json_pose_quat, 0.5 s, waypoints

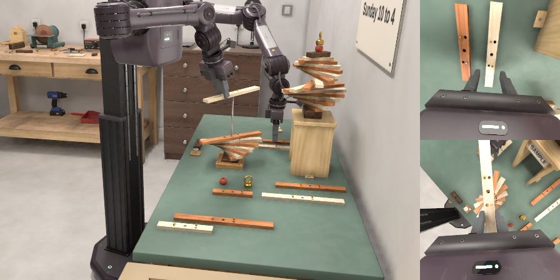R 409 -143 272, 13 35 -93, 94 -35 0, 23. L 536 123 53, 0 0 -100, 27 -96 0, 44. Base. Camera 924 -1475 627, -36 87 -34, 92 39 2
{"right": {"position": [0.409, -0.143, 0.272], "rotation": [0.109, -0.805, -0.561, -0.158], "gripper": 0.023}, "left": {"position": [0.536, 0.123, 0.053], "rotation": [0.001, -0.991, -0.137, 0.002], "gripper": 0.044}, "base": [0.000, 0.000, 0.000]}

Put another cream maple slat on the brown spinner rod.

{"right": {"position": [0.409, -0.144, 0.185], "gripper": 0.001}, "left": {"position": [0.537, 0.123, 0.053]}}
